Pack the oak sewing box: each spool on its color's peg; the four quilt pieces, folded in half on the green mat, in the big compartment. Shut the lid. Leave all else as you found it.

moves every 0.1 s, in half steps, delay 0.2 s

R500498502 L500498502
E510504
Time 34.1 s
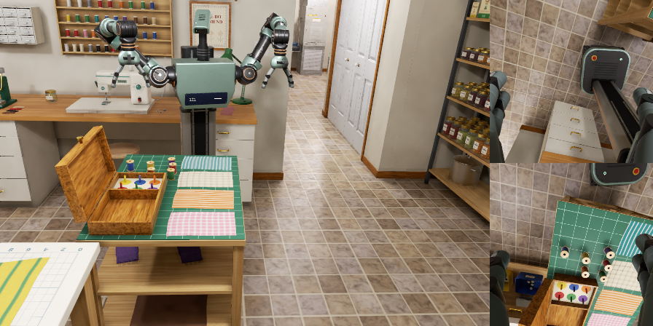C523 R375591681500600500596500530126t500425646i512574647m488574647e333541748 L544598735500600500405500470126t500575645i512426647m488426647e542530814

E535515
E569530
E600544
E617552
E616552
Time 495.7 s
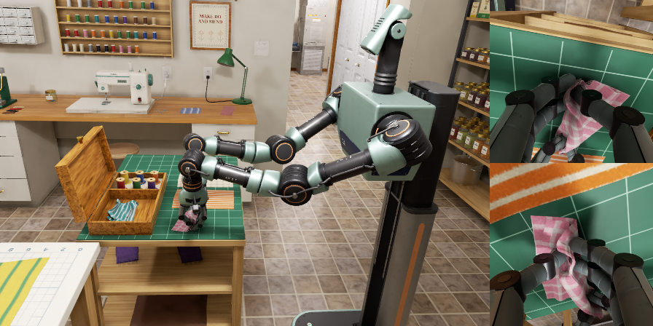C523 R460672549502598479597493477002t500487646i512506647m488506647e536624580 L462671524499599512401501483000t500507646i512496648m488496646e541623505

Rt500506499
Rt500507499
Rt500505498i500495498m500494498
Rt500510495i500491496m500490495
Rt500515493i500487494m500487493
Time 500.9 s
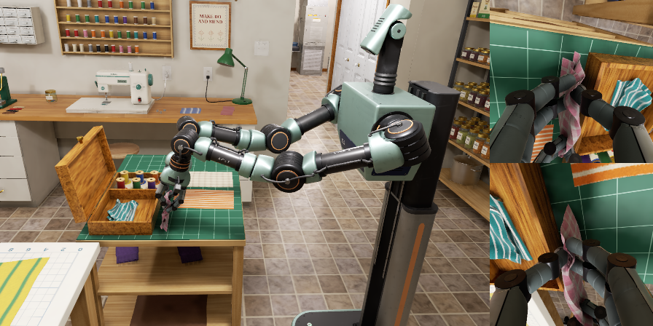C523 R439655547475596485597524491000t500490646i512502648m488503648e530613578 L441653522473596506405474483000t500507646i512496648m488496646e535612505

R506500500 L504500500
R506504500 L506502500
R508510501500500498500 L508508501500500498500
R510514501500500496500 L512514501500500496500
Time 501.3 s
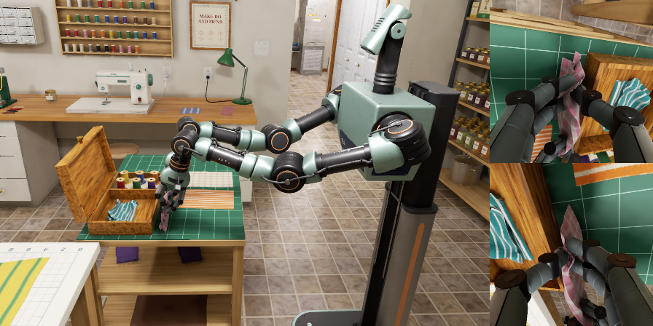C523 R439655547474595485596525491000t500490646i512502648m488503648e530613578 L441654522472596506405473483000t500507646i512496648m488496646e535613505

R514518501500500494500 L514518501500500494500
R516518501500500494500 L516520501500500494500
R516518503500500494500 L516520499500500494500
R516518503500500494500 L518520499500500494500
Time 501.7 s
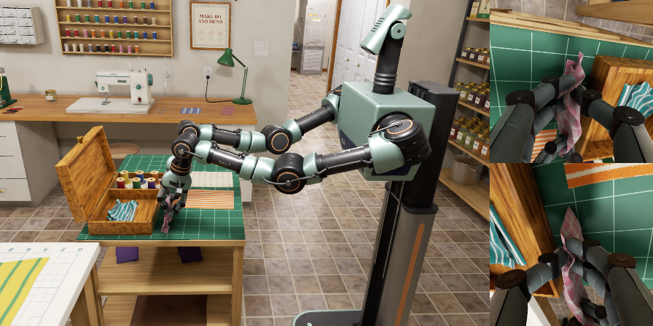C523 R441659547477596485597522491000t500490646i512502648m488503648e531614578 L443657522475597506404477483000t500507646i512496648m488496646e536614505

R518518503500500494500 L518518501500500494500
R520518501499500492500 L520518501501500492500
R520516501499500492500 L522518501501500490500
R520516503499500490500 L522516501501500490500
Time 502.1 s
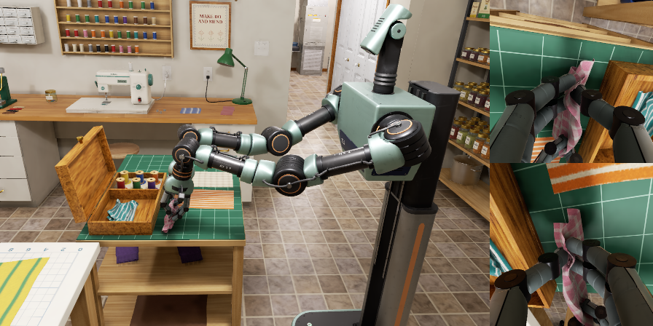C523 R444663548481597485598517491000t500490646i512502648m488503648e531616578 L446662522480598507403481483000t500507646i512496648m488496646e536615505

R522514503501500490500 L522516501501500490500
R524512504501500490500 L522516499503500490500
R526512502499500490500 L524512500503500490500
R524510502499500490500 L526510500501500490500
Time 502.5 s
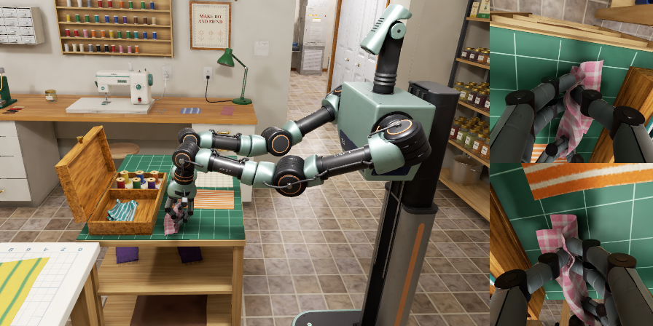C523 R448667548489598485599510491000t500490646i512502648m488503648e531616579 L450666523487599507402489483000t500507646i512496648m488496646e537616505

R526508504499500490500 L526510502501500490500
R526506504499500492500 L526508502503500492500
R528506504499500492500 L528508502503500492500
R528504502499500492500 L528508502503500492500
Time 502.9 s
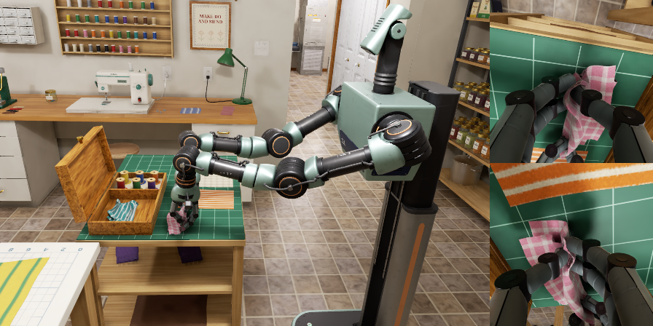C523 R453669548496599484600503491000t500490646i512502648m488503648e532618579 L455669523494599509402496483000t500507646i512496648m488496646e537617505

R526504502498500494500 L524504502501500492500
R522504503500500494500 L522504501500500494500
R516502503500500496500 L518502501500500496500
R512498501 L512502501
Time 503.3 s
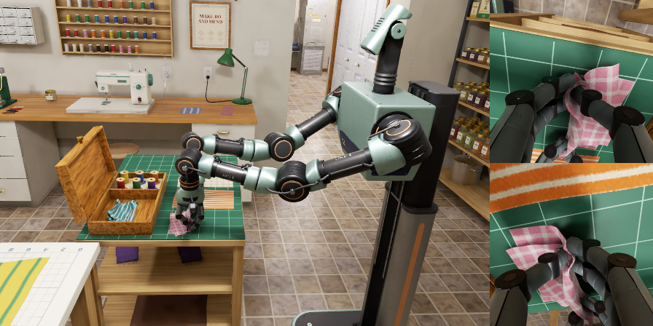C523 R458671549501599483600498491000t500490646i512502648m488503648e534621579 L460671523500600510401501483000t500507646i512496648m488496646e539620505

R508498501500500498500
R504498500 L504498498
hold
hold
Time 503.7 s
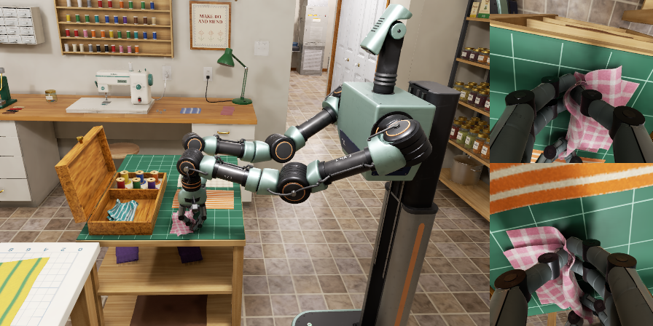C523 R459671549503599483599496491000t500490646i512502648m488503648e535623579 L462672524501599510401503483000t500507646i512496648m488496646e540621505

L504498500
R506498500t500509495i500494496m500494496 L506498500500500498500t500491495i500507495m500504497
R508498501500500498500t500495498i500510499m500510499 L508498501t500507499i500491499m500489500
R510496501500500496500t500482499i500524499m500524499 L510496499500500498500t500520500i500479499m500480501
R510496503500500496500t500479501i500522500m500522500 L512496501500500496500t500524501m500478501
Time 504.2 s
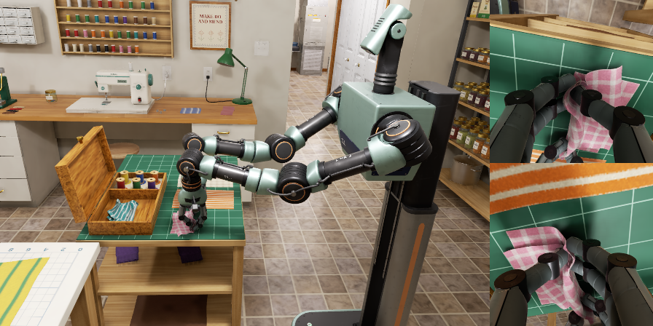C523 R460671549503599483599495491000t500490646i512503647m488503647e535623579 L462672524502599510402504483000t500507646i512496648m488495646e540621505

R512498503500500496500t500484501i500519500m500519500 L512498503500500494500t500517500i500481500m500483500
R512498501500500496500t500493500 L512498503
R512496501500500496500m500505500 L512496501500500496500m500496500
R512496501500500496500 L512496501500500494500i500498500
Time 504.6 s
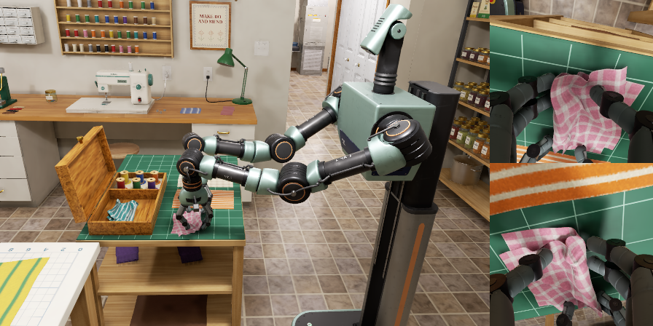C523 R461671549506598483599492491038t500471646i512526647m488526647e535623579 L464671524505599510402507483038t500529646i512474647m488474647e540621505

R514498501500500494500 L512498499
R512498501 L512498499500500496500
R510498501500500496500 L510498501
R508498501 L508496501500500498500
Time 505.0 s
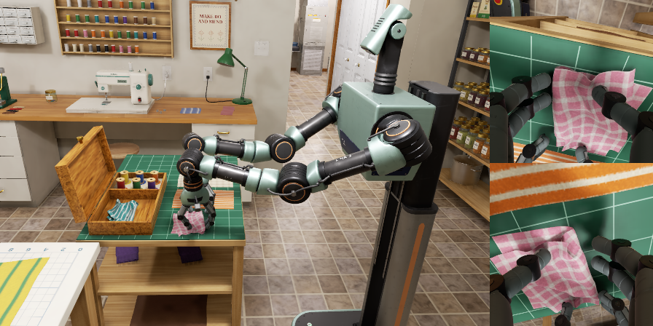C523 R463671549510598484599489491042t500470645i512529646m488529647e535623579 L466671524508599510402509483042t500530645i512471647m488471647e540621505

R506496500 L508498501500500498500
R504494500498500500500 L506496500
R504492500 L504492500502500500500
R502486502498500500500 L502484500
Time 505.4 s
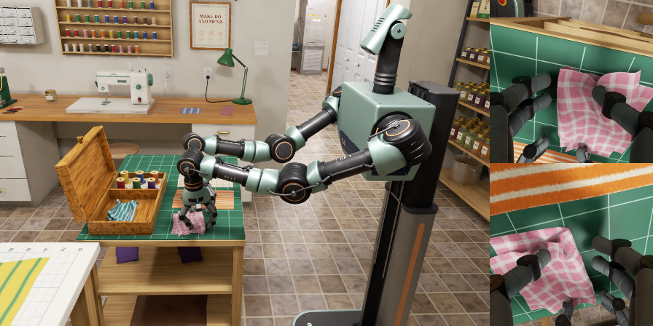C523 R464671549511598483599487491042t500470645i512529646m488529647e535623579 L467671524510599511402511483042t500530645i512471647m488471647e540622505

R502482500498500502500 L502480498504500500500
R502476500496500502500 L502476500504500502500
R504474500496500502500 L502474498504500502500
R504472502496502502500 L504474500504500500500
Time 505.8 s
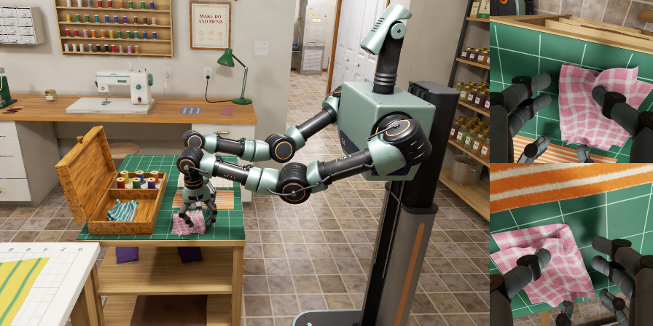C523 R464668549511598482599488491042t500470645i512529646m488529647e535623579 L467668524509599513402512483042t500530645i512471647m488471647e540622505

R502474500494502500500 L502472498504500500500
R502476500494500500500 L502474500504500502500
R502480502 L502478500504498502500
R504486500498500502500 L504486500
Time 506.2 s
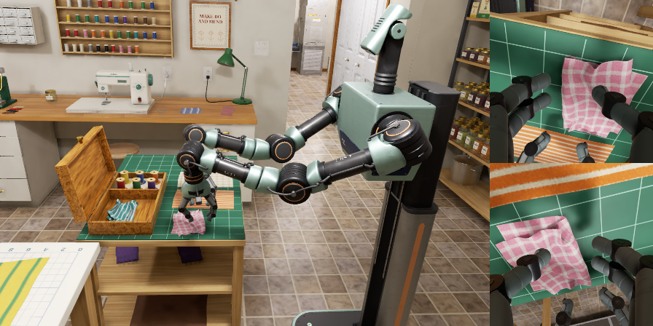C523 R464663549510597478599487490042t500470645i512529646m488529647e535623580 L467663524508598515402511483042t500530645i512471647m488471647e540621505

R502488500 L502490498502500500500
hold
L502496500
hold
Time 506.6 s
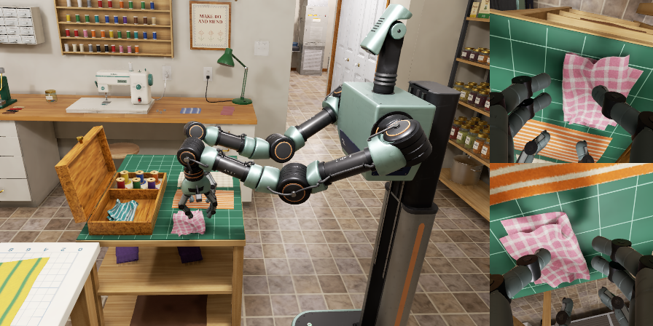C523 R464661549509597477599488491042t500470645i512529646m488529647e535623580 L467661524508598517402511483042t500530645i512471647m488471647e539621504

hold
Rt500496500i500504500m500505500 L504498500t500504500i500496500m500496500
R502500498t500487500i500513500m500513500 L504500500t500513500i500487500m500487500
R498502496t500480500i500520500m500521500 L504504500498500500500t500520500i500480500m500479500
R496504494502500500500t500478500i500523500m500523500 L504506498t500522500i500477500m500477500
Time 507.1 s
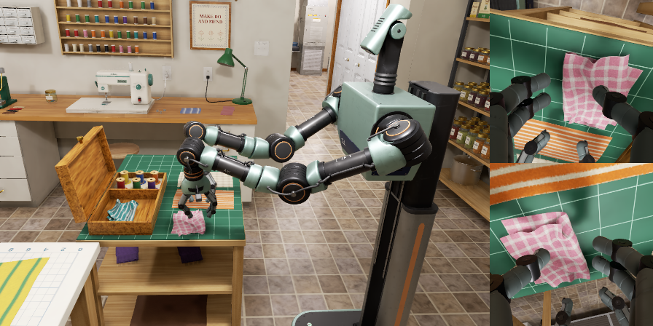C523 R464661549509597477599488491046t500468645i512531647m488531647e535623580 L467660524508598517402511483046t500532645i512469647m488469647e539621504

R494506494 L506506498498500500500
R494506494502500500500 L506508498496500500500
R494506494502500500500 L506508500t500503500
R494508494504500500500 L504508500496500500500
